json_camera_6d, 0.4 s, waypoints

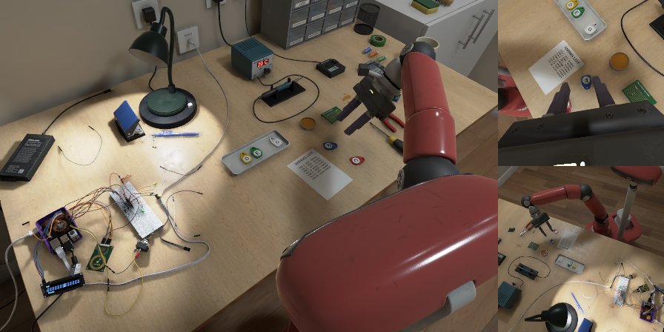R 260 -114 877, -59 61 53, -23 -76 61, 44. Camera 693, 3 -63 -77
{"arm": {"position": [0.260, -0.114, 0.877], "rotation": [-0.772, -0.239, -0.588, -0.232, -0.757, 0.611], "gripper": 0.044}}

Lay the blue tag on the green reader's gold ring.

{"arm": {"position": [0.265, -0.100, 0.904], "rotation": [-0.770, -0.282, -0.573, -0.181, -0.764, 0.619], "gripper": 0.044}}
